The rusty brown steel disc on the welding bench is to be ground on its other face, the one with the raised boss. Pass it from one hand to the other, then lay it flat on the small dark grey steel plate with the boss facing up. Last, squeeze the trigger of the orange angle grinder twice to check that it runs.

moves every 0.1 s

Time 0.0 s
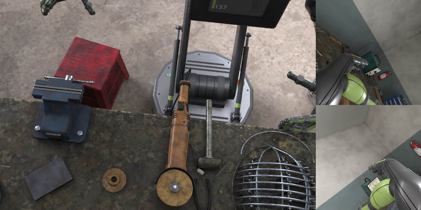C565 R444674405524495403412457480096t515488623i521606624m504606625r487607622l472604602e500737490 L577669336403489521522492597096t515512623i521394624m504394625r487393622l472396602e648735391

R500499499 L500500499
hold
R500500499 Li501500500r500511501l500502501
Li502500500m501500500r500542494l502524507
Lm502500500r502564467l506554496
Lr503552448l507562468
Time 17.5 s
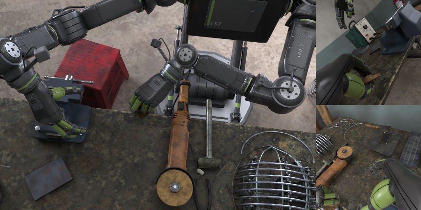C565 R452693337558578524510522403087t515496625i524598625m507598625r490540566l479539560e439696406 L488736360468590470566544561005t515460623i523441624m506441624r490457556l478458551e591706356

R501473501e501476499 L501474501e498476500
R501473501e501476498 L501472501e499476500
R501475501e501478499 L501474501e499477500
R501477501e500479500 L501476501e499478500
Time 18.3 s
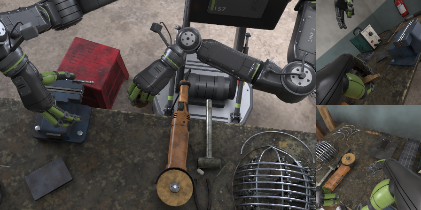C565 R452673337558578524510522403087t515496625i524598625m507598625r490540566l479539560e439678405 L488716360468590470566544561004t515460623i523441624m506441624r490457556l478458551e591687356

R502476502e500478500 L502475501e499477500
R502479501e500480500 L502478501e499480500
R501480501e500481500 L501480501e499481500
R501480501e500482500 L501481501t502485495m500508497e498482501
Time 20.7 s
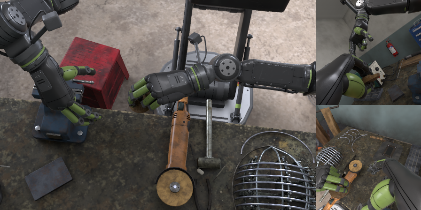C565 R467664333558578524510522403087t515496625i524598625m507598625r490540566l479539560e439664407 L489683341432571481567570523004t516461623i523441624m506442624r490457556l478458551e615671353

R529514495 L505493485495514511500
R527514495 L504492486495514511500
R517508497500501501500 L503494492497509507500
hold
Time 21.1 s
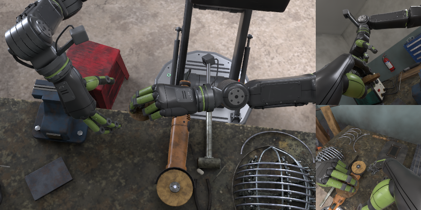C565 R476669331558578524509522403087t515496625i524598625m507598625r490540566l479539560e440668406 L490681336422561489561579509004t516461623i523442624m506442624r490457556l478458551e618672353

hold
hold
hold
Li499507498m500509495
R502498501 L502498501
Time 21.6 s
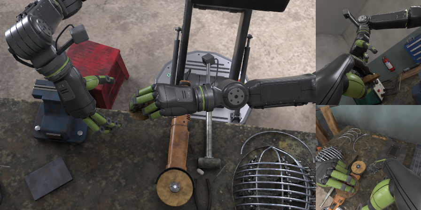C565 R476669331558578523509522403087t515496625i524598625m507598625r490540566l479539560e440668406 L490681336422561489561579509004t516461623i523442624m506442624r490457556l478458551e618672353

hold
hold
hold
R516502504497502507500
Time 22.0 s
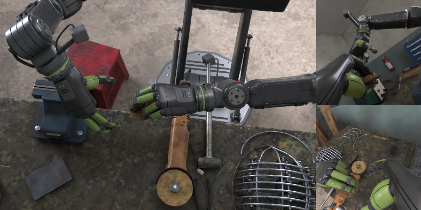C565 R477669331557579523509522403087t515496625i524598625m507598625r490540566l479539560e440668406 L490681336422561489561579509004t516461623i524442624m506442623r490457556l478458551e618672353

R531506506494504514500
R536508507493505516500
R533508507493505515500
R523510505495503510500
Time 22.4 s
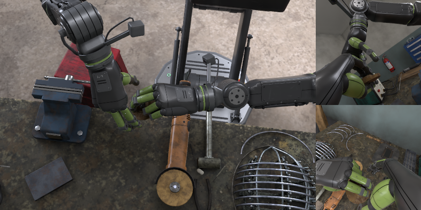C565 R490673333539591511499513401087t515496625i524598625m507598625r490540566l479539560e440668406 L490681336422561489561579509004t516461623i524442624m506442623r490457556l478458551e618672353

R514512503498501505500
R507512503
R505510503
R503506502
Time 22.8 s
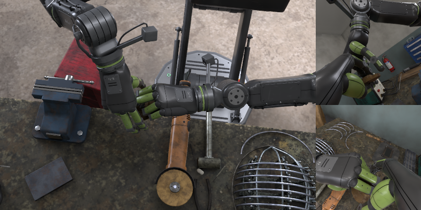C565 R493678334537592511498513401087t515496625i524598625m507598625r490540566l479539560e440670407 L490681336422561489561579509004t516461623i524442624m506442623r490457556l478458551e618672353

hold
hold
hold
Rt500505500i500495500m499495500
hold
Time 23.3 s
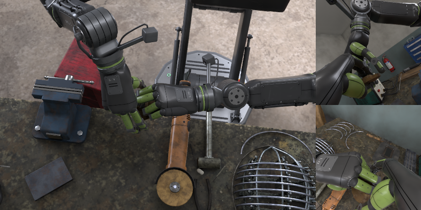C565 R493678334537592511498513401082t515498625i524595625m506596625r490540566l479539560e440671407 L490681336422561489561579509004t516461623i524442624m506442623r490457556l478458551e618672353

Ri500495500m500495500
Rt500504500i500495500m500495500
Rt500504500i500495500m500495500
Rt500504500i500495500m500495500
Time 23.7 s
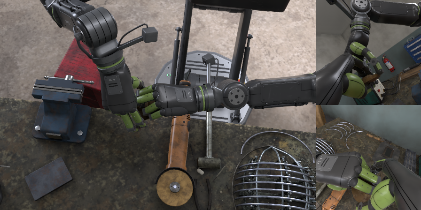C565 R493678334537592511498513401073t515502625i524589625m506590625r490540566l479539560e440671407 L490681336422561489561579509004t516461623i524442624m506442623r490457556l478458551e618672353

Rt500499500i500495500m500495500
Ri500495500m500495500
Ri500495500m500495500
Ri500495500m500495500
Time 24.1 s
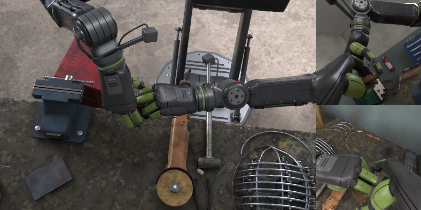C565 R493678334537592511498512401068t515501625i524584625m506584625r490540566l479539560e440670407 L490681336422561489561579509004t516461623i524442624m506442623r490457556l478458551e618672353

Ri500501500m500495500
Rt500505500i500499500m500499500 L502498501
Rt500513501i499495500m500496500r500500497l500500498
Rt500521500i499490499m500492498l501500497
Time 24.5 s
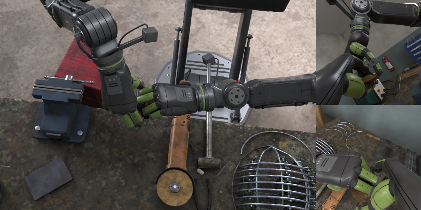C565 R493678334537592511498512401066t516503625i524583625m506583626r490540565l478539559e440671407 L490681336422561489561579509004t516461623i524442624m506442623r490457556l478458551e618672353

Rt500521500i499490499m500490498r500500497
Rt500521499i499489499m500489498r500500497l501501497
Rr500500497
Rr500500497l500500498
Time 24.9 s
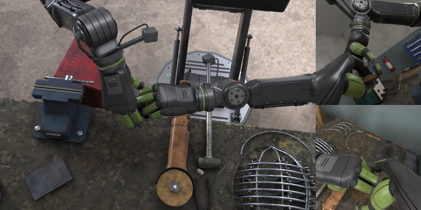C565 R493678334537592511498513401064t515503625i524582625m506582625r490540561l479540555e440671407 L490681336422561489561579509004t516461623i524442624m506442623r490457556l478458551e618672353

Rr500500497l500500498
Lt501487495i499504499m500506497
Rr500501497l500501498 Lt500496499i500502500m500502499
L502498501t500501500i500499500m500499500
L503498501t500503500i500497500m500497500
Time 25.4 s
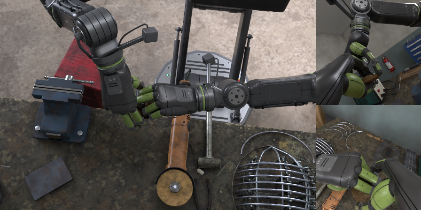C565 R493678334537592511498513401064t515503625i524582625m506582625r490541558l478540553e440671407 L490681336422561489561579509005t516462624i524441625m507442623r490457556l478458551e618672353

Rr500501499l500501498 Lt500505500i500495500m500495500
L503498502t499520500i501482500m500481501r500501502l501502504
L503498502t499524500i500479500m499474500r500502506l500501503
Rr499501499 L503498501t499518500i500485500m500482501r500501505l501502506
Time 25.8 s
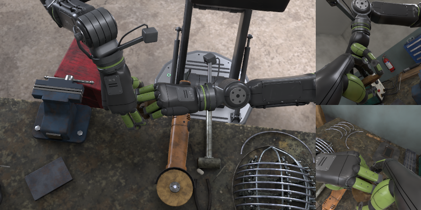C565 R493679334537592511498513401064t515503625i524582625m506583625r490542557l478541551e440671407 L491681336422561489561579509038t515478624i524425625m506426624r490458559l478460553e619672353

L504498502i499495500m500489501l500501503
R503498501500500500500 L512495504r500500502l500500503e510503501
L522492505r500500502l500500502
L529491506m500501500
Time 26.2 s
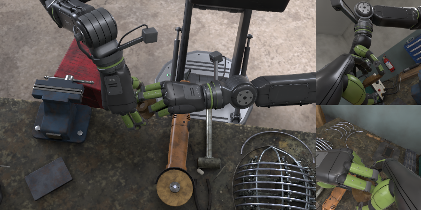C565 R493679334537592511498513401064t515503625i524582625m506583625r490542556l478541551e440671407 L496679337422561489561579509054t515487624i523420625m506416625r490459563l478460557e624673353

L530489506499499500500m500503500r500500502
L534490505500496500500m500504500l501500501
R498500501500501500500 L538492505500494500500l501500501
R485510496500503501500t502521499r500501500 L542493503500491500500r500501501
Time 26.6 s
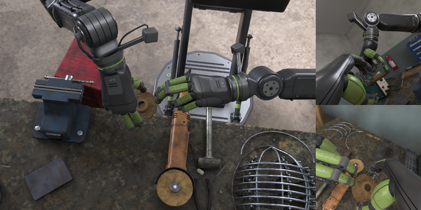C565 R493679334537592511497513401064t515503625i524582625m506583625r489542556l478541551e440671408 L510675339423561484560579512052t515487624i523420625m506419625r490459565l479461559e637675356

R472520490500506503500 L544493502500489499500
R465526487500507504500 L544493502500487499500r500501501
R464526486499507504500 L544493502500487500500e529522523
R464526487499507504500 L545494502500488500500e529518524
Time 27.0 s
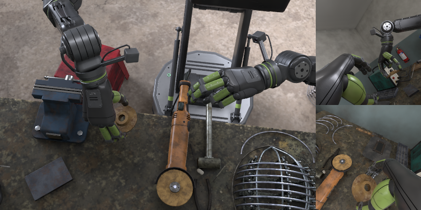C565 R478689328534594507488512402064t515503625i524582625m506583625r490543556l478541551e438673413 L529672338427561471557579523052t515487624i523420625m506419625r490460566l479461559e651684365

R465526487499507504500 L543494502500488500500e528510522
R466526487500507504500 L526495501500493500500
R465526486500507504500 L509498500500497500500
R465526486499507503500
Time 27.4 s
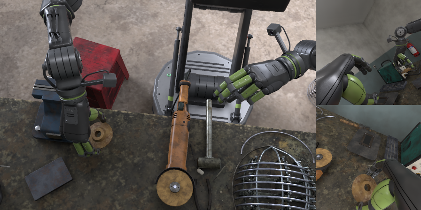C565 R464700323530595505478511403064t515504625i524582625m506583625r490543556l478541551e438675415 L541671338430561463554579529052t515487624i523420625m506419625r490460566l479461559e659687371

R465526486499507504500 L500499501
R465525487499507504500
R467524488499508504500
R469523489499509505500
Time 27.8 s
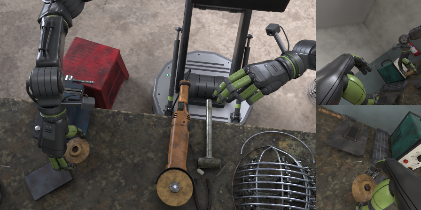C565 R446714316525597500466509406064t515504625i524582625m506583625r490543556l478541551e439678414 L540671338431562462554579530052t515487624i523420625m506419625r490460566l479461559e659687371

R472522489500509505500
R473521489500509506500
R475519489499510506500
R477518491499511506500
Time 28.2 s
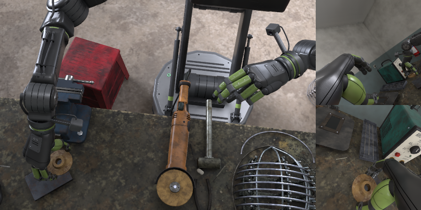C565 R433724311517599498453506412064t515504625i524582625m506583625r490543556l478541551e442681410 L540671338431562462554579530052t515487624i523420625m506419625r490460566l479461559e659687371

R479517492499511506500 L501499501
R479517491499511507500
R480515492499511506500
R489509495499507504500
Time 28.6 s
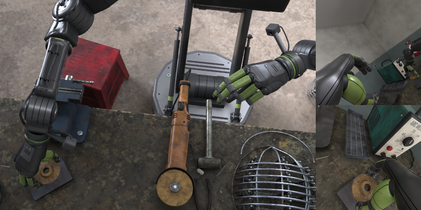C565 R423733308508600495439501421064t515503625i524582625m506582625r490543556l478541551e445683405 L540671338431562462554579530052t515487624i523420625m506419625r490460566l479461559e659687371

hold
R501497501
hold
hold
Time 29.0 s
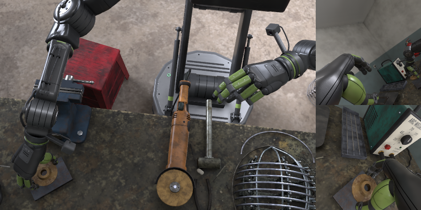C565 R422733307507600494438500422064t515503625i524582625m506582625r490543556l478541551e446684405 L540671338431562462554579530052t515487624i523420625m506419625r490460566l479461559e659687371

hold
R501497500
hold
hold
hold
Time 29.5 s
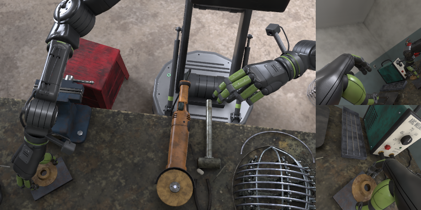C565 R422733307507600494438500422064t515503625i524582625m506582625r490543556l478541551e446684405 L540671338431562462554579530052t515487624i523420625m506419625r490460566l479461559e659687371

R500509500501500501500e503500496
R499519500
R500520499
R501514500500500501500
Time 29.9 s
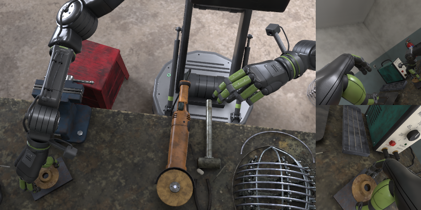C565 R422741306506600495438500422064t515503625i524582625m506582625r490543556l478541551e448685403 L540671338431562462554579530052t515487624i523420625m506419625r490460566l479461559e659687371

R501509501
R501506501
R501502501
R501499501
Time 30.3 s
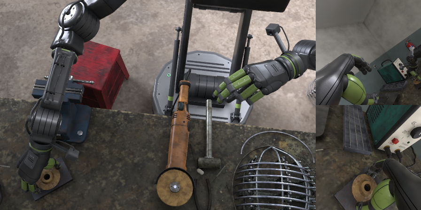C565 R422744306505600495438500422064t516503625i524582625m506582625r490543556l478541551e449686402 L540671338431562462554579530052t515487624i523420625m506419625r490460566l479461559e659687371

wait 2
Rt501510500i500495500m500495499
R501497501t500501500i500500501m500499500
Rt500498500i500502500m500502500
R501496501t500496500i500504500m500504500
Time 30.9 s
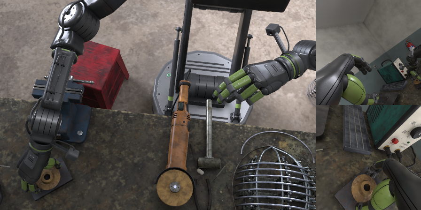C565 R422744306505600495438500422067t516502624i524584626m506583625r490543556l478541551e449686403 L540671338431562462554579530052t515487624i523420625m506419625r490460566l479461559e659687371

Rt500490500i500514499m500515500r500499502l500499501
Ri500514500r500500504l501498505
Rt499498500r500499504l500499504
Rl501498504
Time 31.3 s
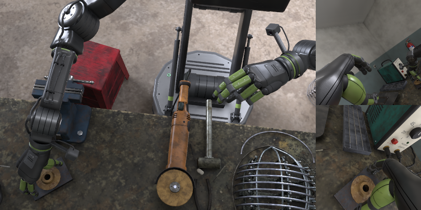C565 R422743306505600495438500422090t516492624i524597625m506597626r490542559l478540553e448686403 L540671338431562462554579530052t515487624i523420625m506419625r490460566l479461559e659687371

Rr500497504l501499504
Rr500498504l501499504
Rr500499504l500501503
R501499501l500500501
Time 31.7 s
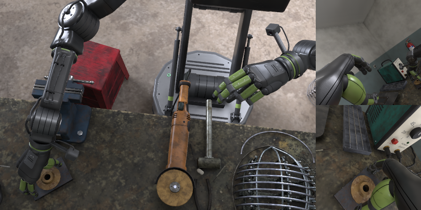C565 R422743306505600495438500422088t515496625i524599626m506598625r490540564l479539559e448686403 L540671338431562462554579530052t515487624i523420625m506419625r490460566l479461559e659687371

Rr500500502l500500501
hold
hold
R501484501
R501470501
